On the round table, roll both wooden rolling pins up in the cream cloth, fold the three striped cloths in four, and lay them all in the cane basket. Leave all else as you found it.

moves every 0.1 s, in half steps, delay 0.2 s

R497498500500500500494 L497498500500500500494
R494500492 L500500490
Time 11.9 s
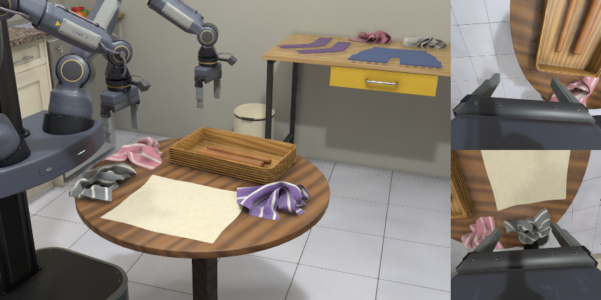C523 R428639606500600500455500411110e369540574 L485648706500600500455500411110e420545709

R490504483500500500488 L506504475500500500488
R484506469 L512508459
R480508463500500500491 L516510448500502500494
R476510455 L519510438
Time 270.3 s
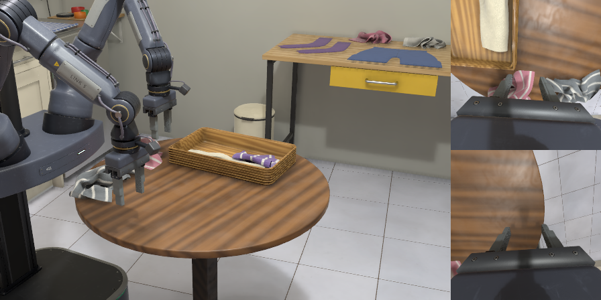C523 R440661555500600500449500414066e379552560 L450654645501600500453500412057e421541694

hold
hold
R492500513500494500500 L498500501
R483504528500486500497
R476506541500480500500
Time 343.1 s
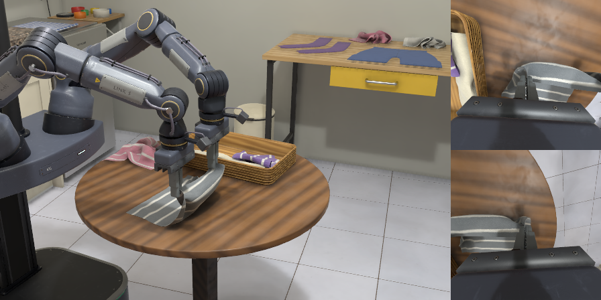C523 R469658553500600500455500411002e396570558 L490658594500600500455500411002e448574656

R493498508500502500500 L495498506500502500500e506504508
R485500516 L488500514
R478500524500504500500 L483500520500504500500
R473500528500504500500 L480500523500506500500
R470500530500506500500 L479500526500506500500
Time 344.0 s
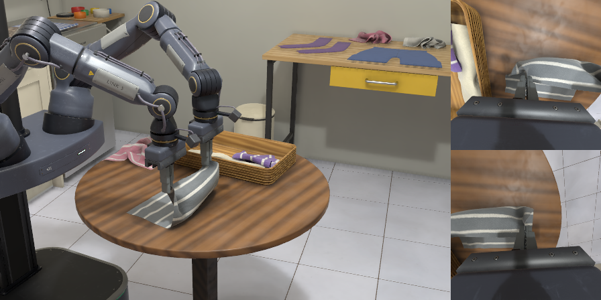C523 R462659560500600500450500413002e392564560 L485659601500600500451500413002e448569663

R468504527501504502500 L474506525500504500500
R468506524501504502500 L474506522500504500500
R468510524500504500500 L473510520
R468516521500504500500 L473514518500504500500
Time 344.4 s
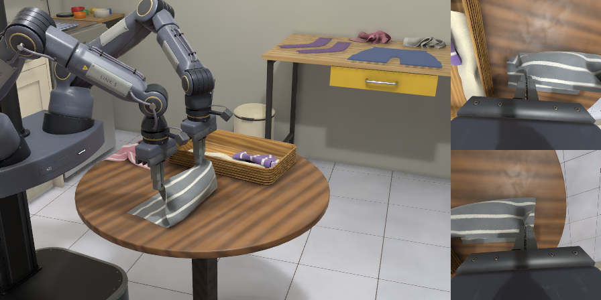C523 R456660566500600500448500415002e389559562 L480660606500600500448500415002e446565667

R470518520 L473518518
R473520518 L476520515500502500500
R475522516500502500500 L476522515
R477524512 L480524513500502500500
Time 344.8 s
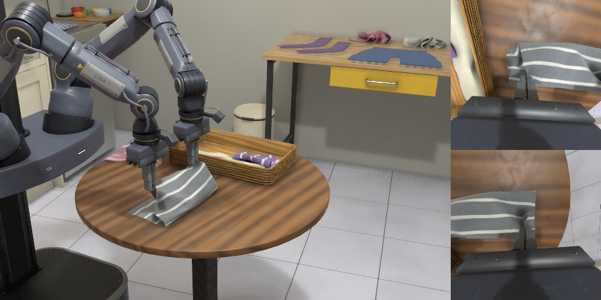C523 R449663571500600500445500416002e387557563 L475663610500600500445500416002e445563670

R478524511 L481524512
R481524512 L484524509
R483526510500502500500 L483526508
R486526508 L485526506
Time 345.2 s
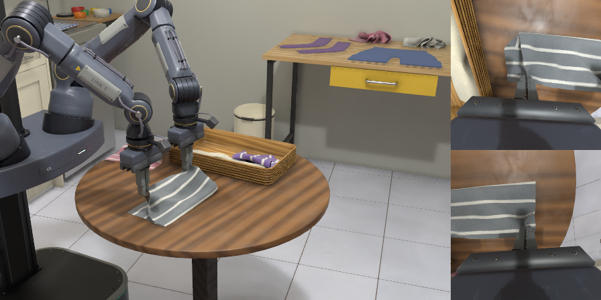C523 R445668573500600500445500417002e387556564 L471668612500600500444500417002e445563671

R488522507 L488522507500502500500
R489520506 L489520506
R491518504 L491518504
R492518503 L492518503
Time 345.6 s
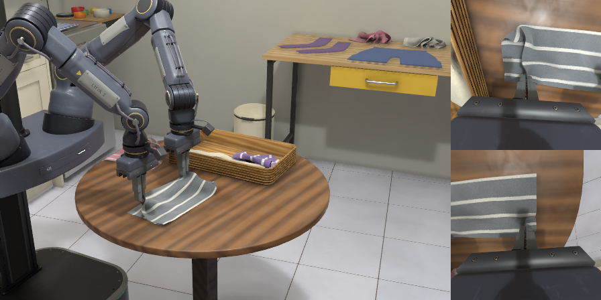C523 R442673575500600500444500417002e389558565 L468673614500600500444499417002e446564670

R492518503 L492516503e507512500
R494516505 L494516505
R494512505 L495512504
R495510504 L497510502
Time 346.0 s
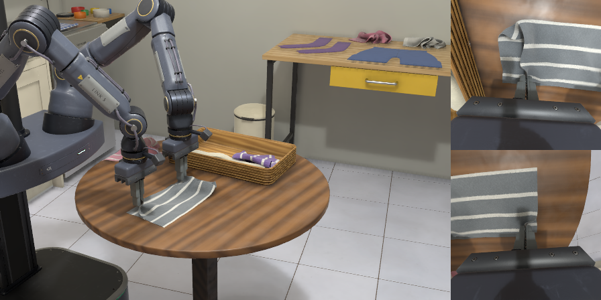C523 R441677576500600500444500417002e390559565 L467677614500600500444499417002e447566669

R496508501 L497512502
L497512502
hold
hold
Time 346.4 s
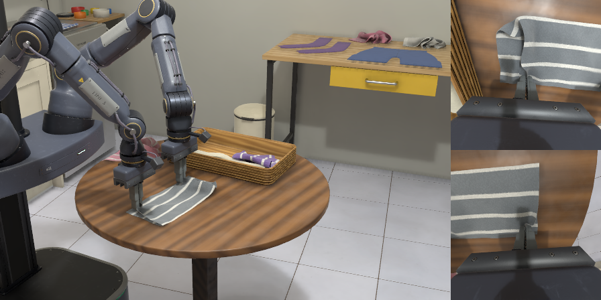C523 R440680576500600500444500417002e392560566 L466679615500600499444499417002e447567669

hold
R498500501 L497498502
R497502502 L495500504
R494502502 L494502505
R494500502499500498510 L492502503500500500510
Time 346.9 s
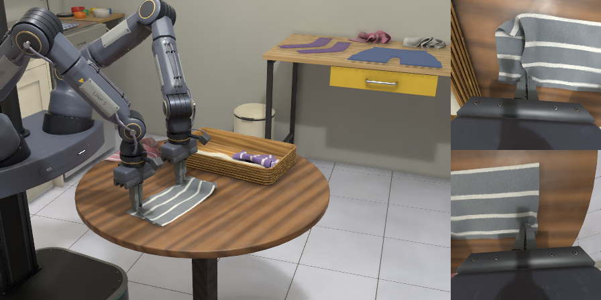C523 R440680576500600500444500417002e392560566 L466680615500600500444499417002e447567669

R494500499499500498508 L496502505500500500508
R495500496500500500513 L502500506500500500514
R494500492 L503498508
R494498492500500500518 L502498506500500500510
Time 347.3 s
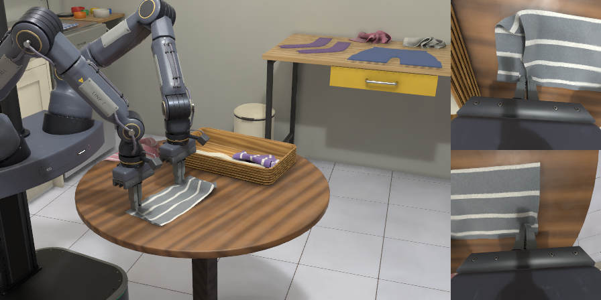C523 R439680577501600500444500417002e391560566 L465681616500600500444499417009e447567669

R494498495 L502498506
R494498495500500500517 L503500508500500500508
R495500494 L503500508
R495498494500500500509 L503500508499500498507
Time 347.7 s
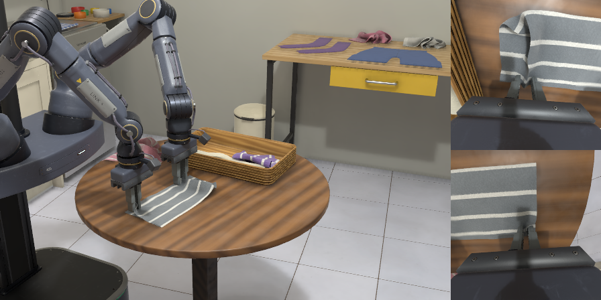C523 R438680575500600500444500417009e391560565 L466681617499600500444499417022e448567670

R494498495 L503498508
R492498493500500500506 L503498508500500500506
R494500492 L503498508
R495500494 L504498505500500500506
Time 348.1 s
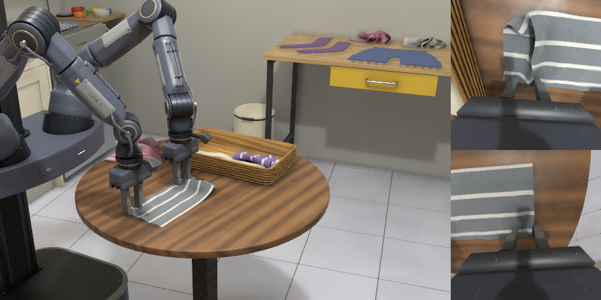C523 R437680574500600500444500417032e390559564 L467681618500600499444499417034e448567671

L502498506
R497498500 L503498508500500500506
L503500508
L502500506
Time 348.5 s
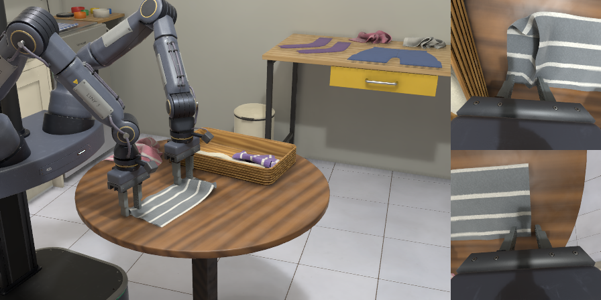C523 R437680573500600500444500417038e390559563 L468681620500600499444499417046e448567672

L501500504
hold
hold
hold
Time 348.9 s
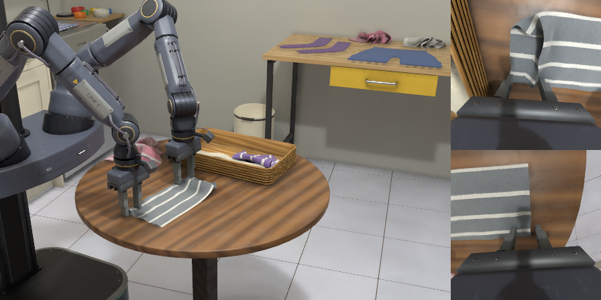C523 R437680573500600500444500417038e390559563 L469681621499600499444499417052e448567673

R497492500 L500490500
R496484498 L499482498502500499490
R494476499 L495480494502500499484
R494474499e483488490 L490488487500500500470
R493472498 L491496484
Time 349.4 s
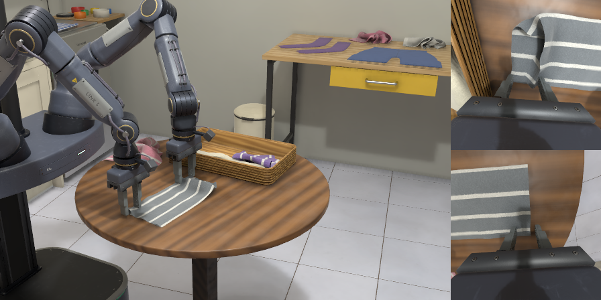C523 R436679573500600500444500417038e389558563 L469679621500600500444500417052e448566673

R492472496 L491502484
R492472496 L493508490
R492474496500500500503 L496514498
R489474496500498500500 L498514501
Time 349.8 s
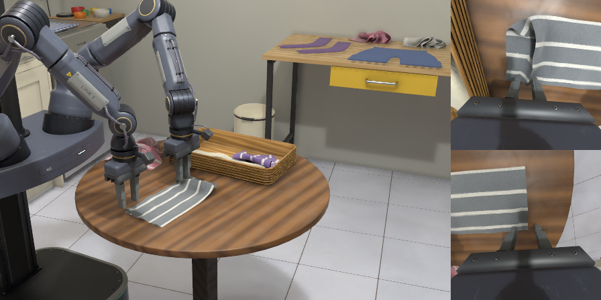C523 R435674572500600500444500417038e385555562 L468678618500600500444500417022e447566671

R485472494500496500505 L498512501
R482470493500494500500 L498508501
R482470493500494500500 L498502501500500500505
R482472493500494500500 L500502503
